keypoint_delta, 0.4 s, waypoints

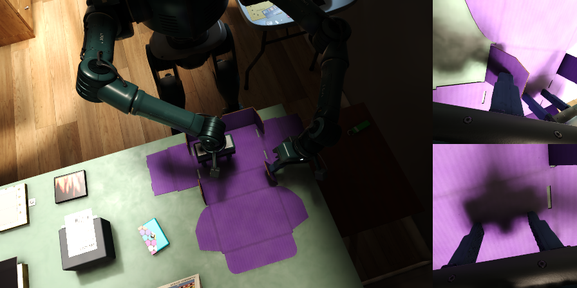R -53 942 345, 0 100 0, -96 0 -27, 66. L 119 905 303, -51 85 -15, -82 -53 -23, 0. Base. Camera 1259, -5 92 39, 100 6 0

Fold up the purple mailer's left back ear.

R499510499504499503496499500 L455522486519515506529514509
